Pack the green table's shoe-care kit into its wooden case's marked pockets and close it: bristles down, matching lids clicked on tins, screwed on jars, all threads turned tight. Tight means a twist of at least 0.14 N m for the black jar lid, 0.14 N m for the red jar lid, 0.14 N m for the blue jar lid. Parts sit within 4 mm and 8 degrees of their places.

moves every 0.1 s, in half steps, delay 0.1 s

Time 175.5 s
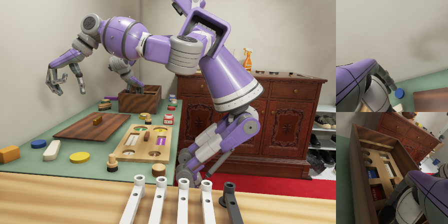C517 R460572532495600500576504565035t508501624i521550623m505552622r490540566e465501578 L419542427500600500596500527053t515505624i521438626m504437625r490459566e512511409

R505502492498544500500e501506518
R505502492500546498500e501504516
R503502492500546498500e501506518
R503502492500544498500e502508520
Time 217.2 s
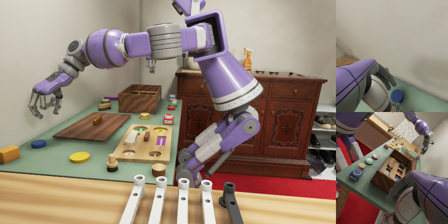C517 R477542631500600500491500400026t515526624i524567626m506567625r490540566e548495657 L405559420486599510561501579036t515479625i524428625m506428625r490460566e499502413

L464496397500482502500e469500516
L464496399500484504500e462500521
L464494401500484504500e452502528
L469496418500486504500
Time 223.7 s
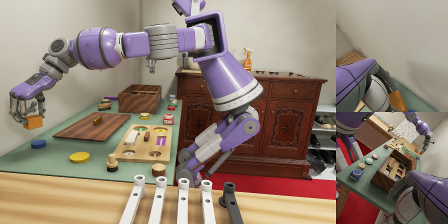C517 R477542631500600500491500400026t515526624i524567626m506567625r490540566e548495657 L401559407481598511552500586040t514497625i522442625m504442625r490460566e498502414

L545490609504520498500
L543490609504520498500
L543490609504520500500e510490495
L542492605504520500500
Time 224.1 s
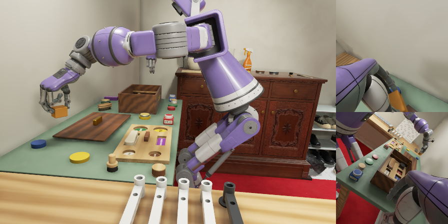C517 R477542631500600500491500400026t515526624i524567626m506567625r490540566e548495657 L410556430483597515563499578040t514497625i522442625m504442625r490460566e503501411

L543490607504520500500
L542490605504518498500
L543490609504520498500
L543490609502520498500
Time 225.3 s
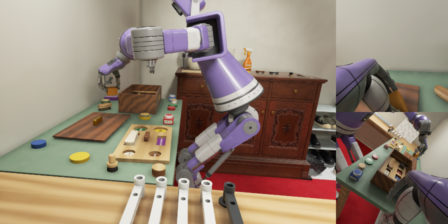C517 R477542631500600500491500400026t515526624i524567626m506567625r490540566e548495657 L438549496492596525588496546040t514497625i522442625m504442625r490460566e485504422

L540490605504518500500e434504573
L542488605502520500500e434504583
L542488605502520498500e439506591
L543488607502520498500e444506599
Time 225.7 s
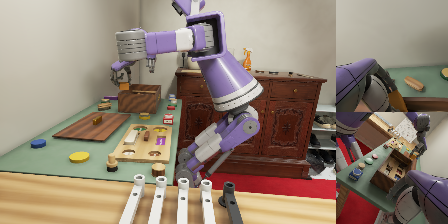C517 R477542631500600500491500400026t515526624i524567626m506567625r490540566e548495657 L447547518496596527594495534040t514497625i522442625m504442625r490460566e471506438

L540490605502518498500e450500602
L543488607504518500500e456476608
L543488607504518500500e464472607
L542488605502520500500e474468606
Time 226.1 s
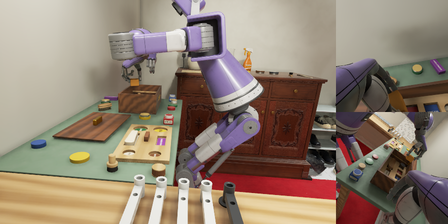C517 R477542631500600500491500400026t515526624i524567626m506567625r490540566e548495657 L456545540500596529598493521040t514497625i522442625m504442625r490460566e460504460

L542490605502520498500e482464604
L540488605504520498500e492472603
L540494603504518498500e500490600
L538506593504520500500e505504584
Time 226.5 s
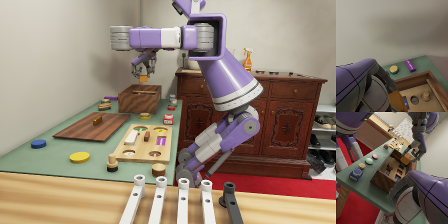C517 R477542631500600500491500400026t515526624i524567626m506567625r490540566e548495657 L466543563505595530599492507040t514497625i522442625m504442625r490460566e456498482

L535522584502520500500
L525538562502512500500
L515550541e511544537
L508556521
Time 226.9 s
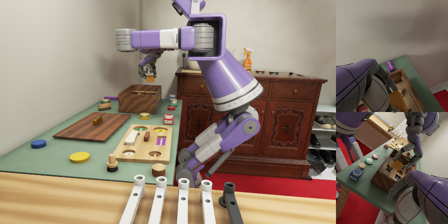C517 R477542631500600500491500400026t515526624i524567626m506567625r490540566e548495657 L473547580509595530600492495040t514497625i522442625m504442625r490460566e458500498

L505560510e511558507
L500560504e514572497
L500560500e517582489
L500556498e519574488
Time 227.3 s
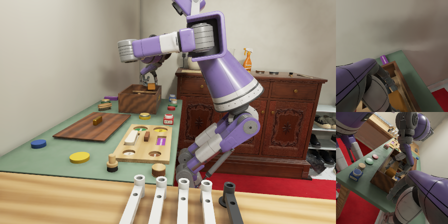C517 R477542631500600500491500400026t515526624i524567626m506567625r490540566e548495657 L474559583509595530600492495040t514497625i522442625m504442625r490460566e460512500

L500550498e515552491
L500530500
L500512500
hold
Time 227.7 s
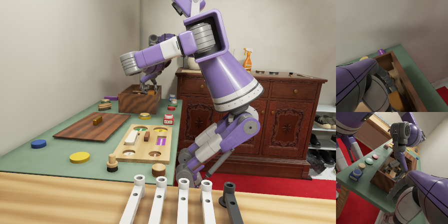C517 R477542631500600500491500400026t515526624i524567626m506567625r490540566e548495657 L474569583509595530600492495040t514497625i522442625m504442625r490460566e463524499

hold
L506502498500502498500
L508506497498504498500
L506510498
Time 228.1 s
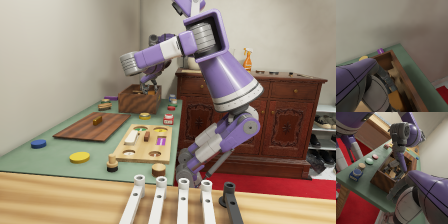C517 R477542631500600500491500400026t515526624i524567626m506567625r490540566e548495657 L475569582510595530599491494040t514497625i522442625m504442625r490460566e463524498

L502510500
L500508498
L498504496
L496500496
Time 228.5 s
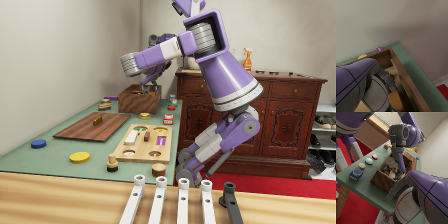C517 R477542631500600500491500400026t515526624i524567626m506567625r490540566e548495657 L475571582510595529599491493040t514497625i522442625m504442625r490460566e463525498

L494500496
L496502496
L498504498
L500506500498500502500
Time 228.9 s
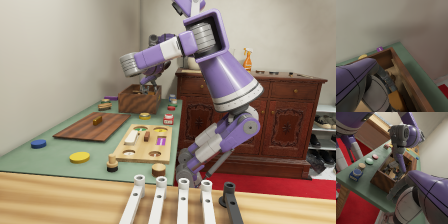C517 R477542631500600500491500400026t515526624i524567626m506567625r490540566e548495657 L474571581511595530599491493040t514497625i522442625m504442625r490460566e463525497

L502506504494500504500e507510513
L504508504491500507500e512516519
L504510506491500509500e514518523
L506512506491500511500e514516525
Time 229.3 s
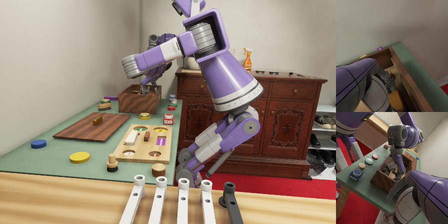C517 R477542631500600500491500400026t515526624i524567626m506567625r490540566e548495657 L475573582506597525600495494040t514498625i522442625m504442625r490460566e465527500

L506512506491500509500e514514523
Le509510515
L500502502498500502500
hold
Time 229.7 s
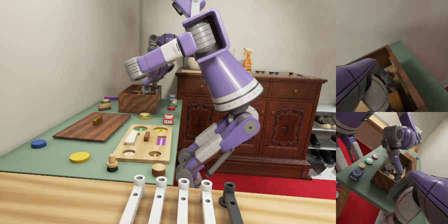C517 R477542631500600500491500400026t515526624i524567626m506567625r490540566e548495657 L476575583502598520600499494040t514498625i522442625m504442625r490460566e467530503

L500500500
Lt503502501i500498500m500498500
Lt503499501i499498500
Lt503499501m501498500
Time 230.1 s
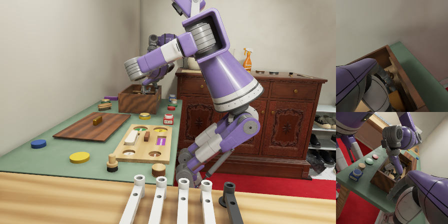C517 R477542631500600500491500400026t515526624i524567626m506567625r490540566e548495657 L475575583502598520600499494043t516499626i522441625m504441625r490460566e467530503

Lt501504500i500498500m500498500
Lt500507499
Lt498509498i501498500m500498500
Lt498503499i500498500m500498500
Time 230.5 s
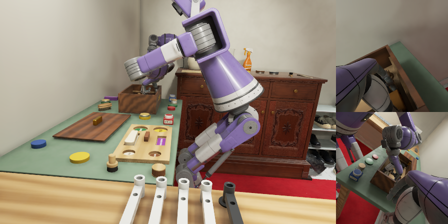C517 R477542631500600500491500400026t515526624i524567626m506567625r490540566e548495657 L476575583502598520600499494049t517503625i521439625m504439625r490460566e467530503

Lt498501499m500498500
Li500498500m500497500
Li500498500
hold
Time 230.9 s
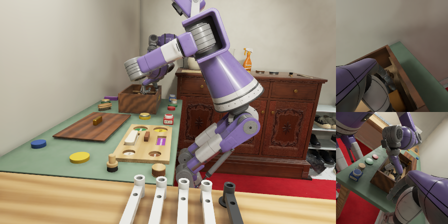C517 R477542631500600500491500400026t515526624i524567626m506567625r490540566e548495657 L476575583502598520600499494054t515505624i521437625m504436625r490460566e467530503

hold
L500470500e502498502
L498436498
L487410489e482464497
L478410478498502498500e469436488
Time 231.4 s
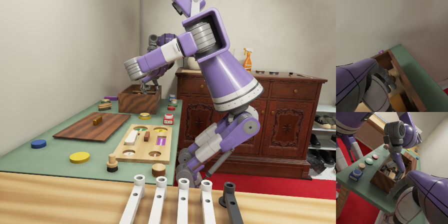C517 R477542631500600500491500400026t515526624i524567626m506567625r490540566e548495657 L475566582502598521600499494055t515505624i521435625m504435625r490460566e466526503

L482438481e475444488
L493476493e490472495
hold
hold
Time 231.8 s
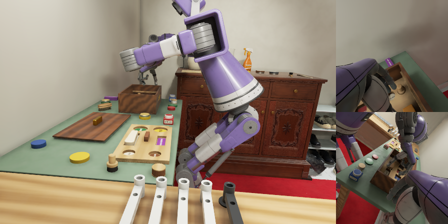C517 R477542631500600500491500400026t515526624i524567626m506567625r490540566e548495657 L472556579503598520600499493055t515505624i521435625m504435625r490460566e462519502

hold
L468484470496514502500t500496500i502498500m502499500e479456458
L437470441492526503500t500490500e467434408
L420474424490530503500t500487500e475446384
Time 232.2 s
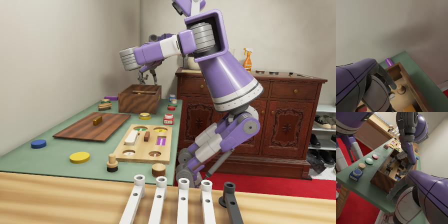C517 R477542631500600500491500400026t515526624i524567626m506567625r490540566e548495657 L470555578503598518599499490054t515505624i522435625m505435625r490460566e461516499

L420490422490528501500t500487500e490474380
L420498422492526503500t500486500e505492383
L417500420492526503500t500486500
L417500418492526503500t500486500
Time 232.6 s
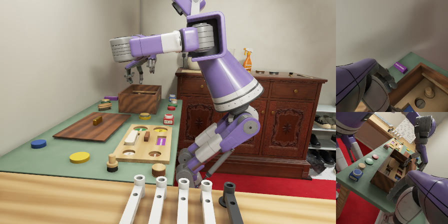C517 R477542631500600500491500400026t515526624i524567626m506567625r490540566e548495657 L453552561504599511595500470040t515488624i523433625m506434625r490460566e458509475

L415500418492526505500t500498500i500501500
L418500422492526505500t500496499i500503499m500503499r500500498
L418500422492526505500t500496500i501500500m500500501r501500500e526480426
L422504424492526505500i500499500r500500501e525482438
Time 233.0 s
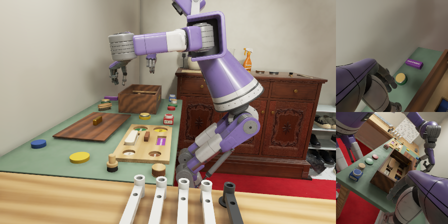C517 R477542631500600500491500400026t515526624i524567626m506567625r490540566e548495657 L436552545503600505588500452029t515479624i523435625m506434625r490460566e462506455

L428514429494526504500t500496501m500498501r500500501e524492450
L452530454496516504500t500497499i500502500m500501499e516506473
L478544478498506502500t500499500i500500501m500500499
L496532494
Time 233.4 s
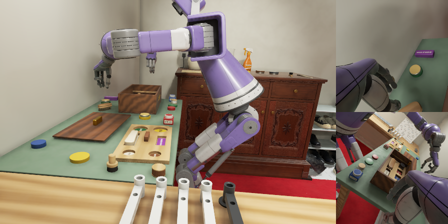C517 R477542631500600500491500400026t515526624i524567626m506567625r490540566e548495657 L421556531500600500579500438023t515472624i524435625m506435625r490460566e467505444

Li500499500
L500500500
L500500500
Lt500505500
Lt502507501
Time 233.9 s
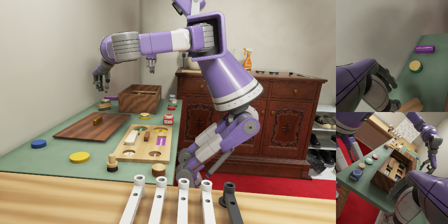C517 R477542631500600500491500400026t515526624i524567626m506567625r490540566e548495657 L421559530500600500578500438024t515473624i524434625m506434625r490460566e467506444

Lt502507501
Lt501507500
Lt500507500
Lt500507500
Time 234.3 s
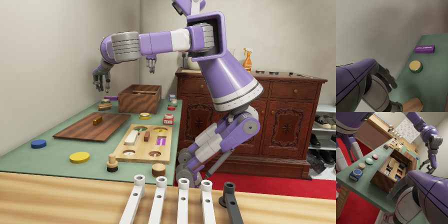C517 R477542631500600500491500400026t515526624i524567626m506567625r490540566e548495657 L421559530500600500578500438032t517481625i524434625m506434625r490460566e467506444

Lt500507500
Lt499507500
Lt499507499
Lt499506499
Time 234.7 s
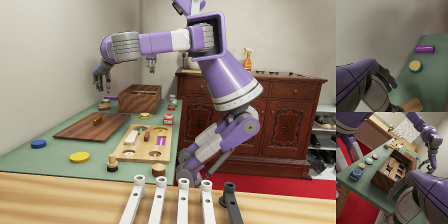C517 R477542631500600500491500400026t515526624i524567626m506567625r490540566e548495657 L421559530500600500578500438041t516491625i524434625m506434625r490460566e467506444

Lt499505500
Lt500502500
Lt500501500
L500504500t500501500
L500528498
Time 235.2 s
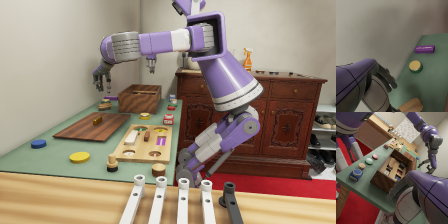C517 R477542631500600500491500400026t515526624i524567626m506567625r490540566e548495657 L421559530500600500578500438047t515496625i524434625m506434625r490460566e467506444

L500552498
L500568498
L500564498
L500558498
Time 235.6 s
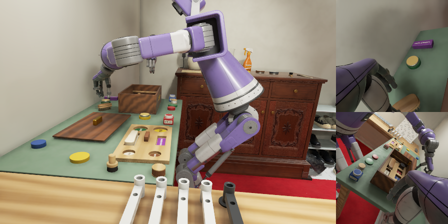C517 R477542631500600500491500400026t515526624i524567626m506567625r490540566e548495657 L421568530500600500578500438048t515497625i524434625m506434625r490460566e467511445

L502548500e502520506
L500530500
L500510500
hold
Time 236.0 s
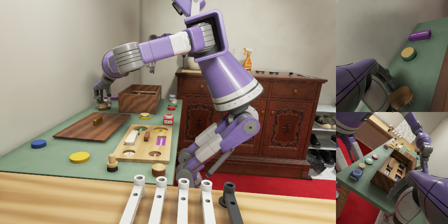C517 R477542631500600500491500400026t515526624i524567626m506567625r490540566e548495657 L421578530500600500578500438048t515497625i524434625m506434625r490460566e468515446

hold
Lt500490500i498502500m499503500
Lt500487500
Lt500487500i499502500
Li500502500m499503500
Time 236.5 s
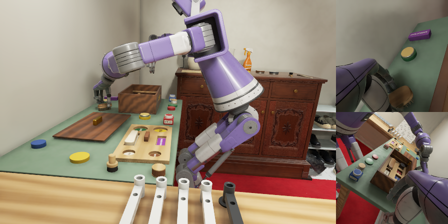C517 R477542631500600500491500400026t515526624i524567626m506567625r490540566e548495657 L421578530500600500578500438036t515487625i522436625m506437625r490460566e468516446

Lt500496500i500502500m499503500
Li500502500m499503500
Lt500497499i500502500m499503499
Lt499496499i500502500m499504499
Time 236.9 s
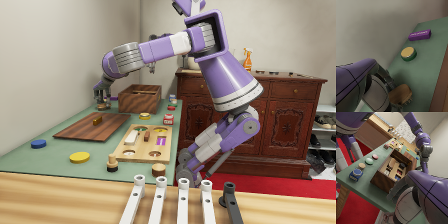C517 R477542631500600500491500400026t515526624i524567626m506567625r490540566e548495657 L421578530500600500578500438030t515483625i522437626m504439625r490460566e468516446

Li500502500
Li499502500
Lt499495500i499502500m500504499
Li499503500
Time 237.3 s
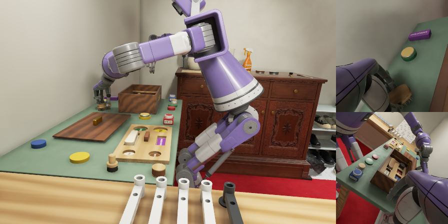C517 R477542631500600500491500400026t515526624i524567626m506567625r490540566e548495657 L421578530500600500578500438029t515483624i522439626m503440625r490460566e468516446

L500496500
L500470500
L500438500
L502410502
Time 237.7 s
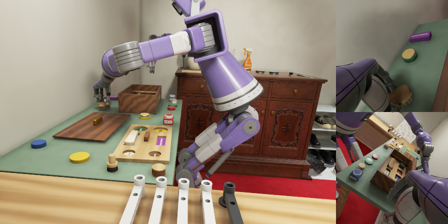C517 R477542631500600500491500400026t515526624i524567626m506567625r490540566e548495657 L421572530500600500578500438028t514483625i521439626m503440625r490460566e468513445

L508398505500498500500e492446495
L526400518500492500500
L547418530498486500500
L568446547498478500500
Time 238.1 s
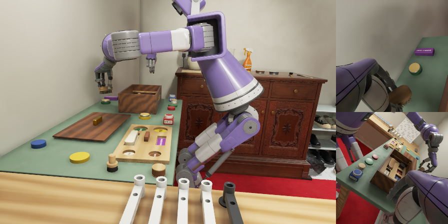C517 R477542631500600500491500400026t515526624i524567626m506567625r490540566e548495657 L425554532500600500581501441028t514483625i521439626m503440625r490460566e467505444

L583472556500472500500
L591490563500470498500e468498571
L593498563500470498500e467500587
L593500563500470500500e470504603
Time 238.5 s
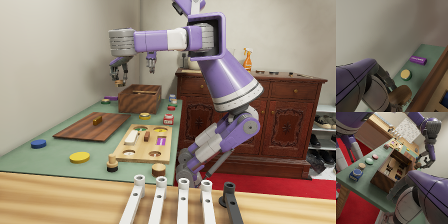C517 R477542631500600500491500400026t515526624i524567626m506567625r490540566e548495657 L444548545500600500592500461028t514483625i521439626m503440625r490460566e460503459

L593500561500470500500e477508616
L593502563500470500500e482496628
L591506561500470498500e490472631
L583518556500470500500e500460628
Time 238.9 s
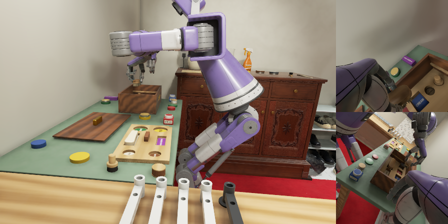C517 R477542631500600500491500400026t515526624i524567626m506567625r490540566e548495657 L461548556499600500598501479028t514483625i521439626m503440625r490460566e457503477

L566532543500472500500e511484608
L547544530500482500500e512514573
L532550520e511534543
L517554511e509548517
